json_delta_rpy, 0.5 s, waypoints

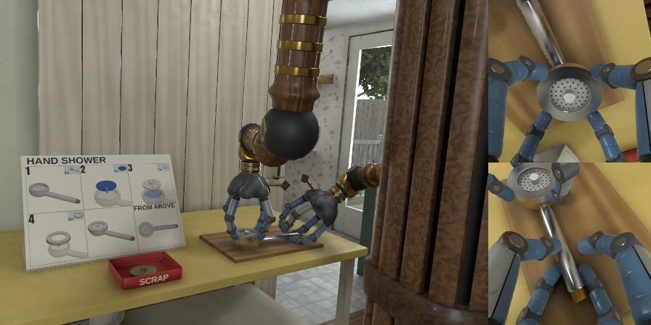R 574 3 44, 16 75 -64, 60 -59 -54, 39, tips 0 -29 179, 29 0 178, 0 30 179, -30 0 179. L 544 156 62, 0 0 -100, -86 -52 0, 85, tips 0 52 178, 52 0 178, 0 -52 178, -52 0 178. Camera -520 546 416, 94 -32 -13, -32 -95 6

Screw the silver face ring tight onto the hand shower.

{"right": {"position": {"x": 0.1, "y": 0.5, "z": -0.5}, "rotation": {"roll": 0.0, "pitch": -0.1, "yaw": -0.1}, "grip": 0.18, "thumb": {"thumb_x": 0.0, "thumb_y": 0.1, "thumb_z": -0.4}, "index": {"index_x": 0.4, "index_y": 0.0, "index_z": 0.2}, "middle": {"middle_x": -4.9, "middle_y": -3.8, "middle_z": -1.5}, "ring": {"ring_x": 3.9, "ring_y": 5.1, "ring_z": -2.2}}, "left": {"position": {"x": -0.1, "y": 0.4, "z": -1.4}, "rotation": {"roll": 0.1, "pitch": -0.2, "yaw": -54.4}, "grip": 0.36, "thumb": {"thumb_x": 0.0, "thumb_y": -10.4, "thumb_z": -3.2}, "index": {"index_x": -13.3, "index_y": 0.7, "index_z": -3.2}, "middle": {"middle_x": 0.1, "middle_y": 14.8, "middle_z": -4.6}, "ring": {"ring_x": 14.7, "ring_y": 0.0, "ring_z": -4.0}}}
